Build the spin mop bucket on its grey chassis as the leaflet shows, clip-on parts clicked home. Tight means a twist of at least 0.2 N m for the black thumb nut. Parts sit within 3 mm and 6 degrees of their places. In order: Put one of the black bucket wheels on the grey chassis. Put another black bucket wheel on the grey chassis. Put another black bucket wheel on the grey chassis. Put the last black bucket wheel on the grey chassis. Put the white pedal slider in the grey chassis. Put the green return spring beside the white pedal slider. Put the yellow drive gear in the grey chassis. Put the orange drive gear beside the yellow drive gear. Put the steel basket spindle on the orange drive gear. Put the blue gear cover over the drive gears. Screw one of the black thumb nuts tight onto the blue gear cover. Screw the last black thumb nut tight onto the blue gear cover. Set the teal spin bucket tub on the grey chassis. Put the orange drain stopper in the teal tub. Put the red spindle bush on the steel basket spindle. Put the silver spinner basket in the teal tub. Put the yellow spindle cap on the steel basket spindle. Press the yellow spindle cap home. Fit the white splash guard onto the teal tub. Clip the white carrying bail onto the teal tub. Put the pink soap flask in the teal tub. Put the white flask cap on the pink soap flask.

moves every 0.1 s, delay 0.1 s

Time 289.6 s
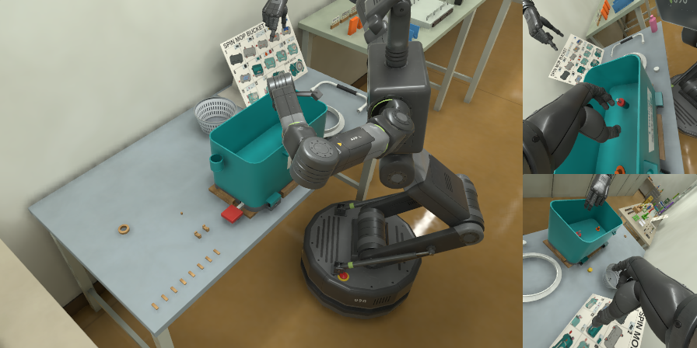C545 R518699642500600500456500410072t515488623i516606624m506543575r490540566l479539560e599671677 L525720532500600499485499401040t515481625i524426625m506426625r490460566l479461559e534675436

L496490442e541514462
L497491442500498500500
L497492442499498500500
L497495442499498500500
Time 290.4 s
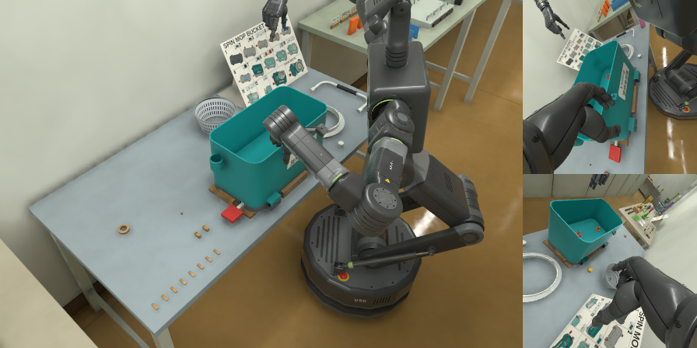C545 R518699642500600500456500410072t515488623i516606624m506543575r490540566l479539560e598671677 L522716486500600500489500401040t515481625i524426625m506426625r490460566l479461559e568688412

L498528467
L499529480499499500500
L499522492
hold
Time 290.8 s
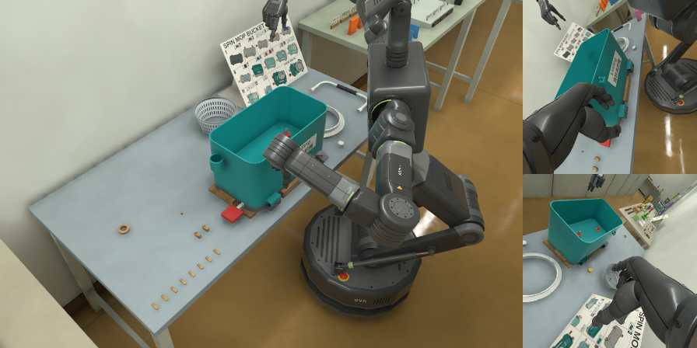C545 R518699642500600500456500410072t515488623i516606624m506543575r490540566l479539560e598671677 L522727474500600500491500400040t515481625i524426625m506426625r490460566l479461559e578693409

L500502500
hold
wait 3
L500499501
hold
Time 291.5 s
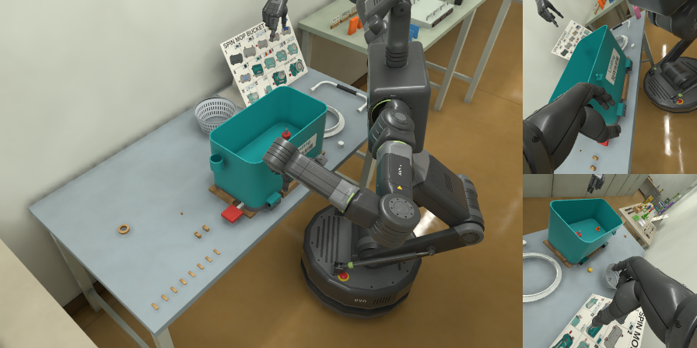C545 R518699642500600500456500410072t515488623i516606624m506543575r490540566l479539560e598671677 L521729474500600500491500400040t515481625i524426625m506426625r490460566l479461559e578693408

hold
hold
B502504500
B509515499
B517528498
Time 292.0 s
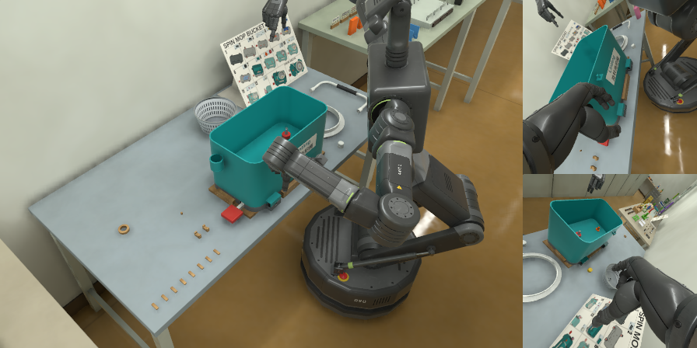C545 R518699642500600500456500410072t515488623i516606624m506543575r490540566l479539560e598671677 L521729474500600499491499400040t515481625i524426625m506426625r490460566l479461559e578693408

B522536498
B521536499
B514525499
L503497504
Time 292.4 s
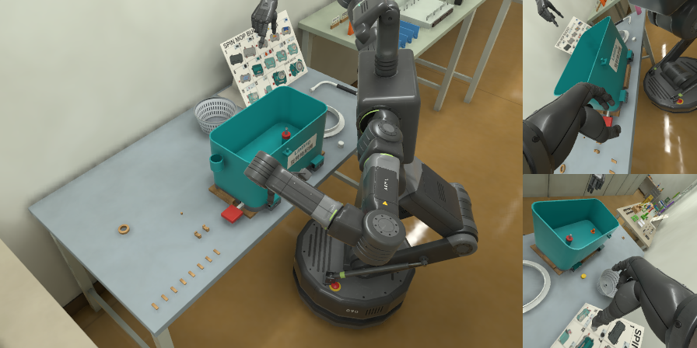C545 R507699628500600501456501410072t515488623i516606624m506543575r490540566l479539560e589671665 L509730460501600500491500400040t515481625i524426625m506426625r490460566l479461559e568693397

hold
hold
hold
hold
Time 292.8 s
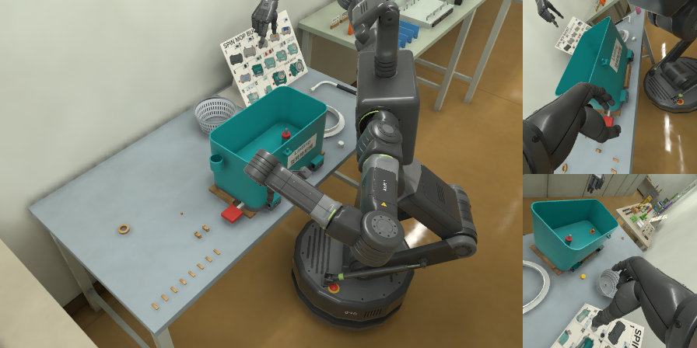C545 R509699630500600500456500410072t515488623i516606624m506543575r490540566l479539560e589671663 L511728462500600499490499400040t515481625i524426625m506426625r490460566l479461559e566693395

hold
hold
hold
hold
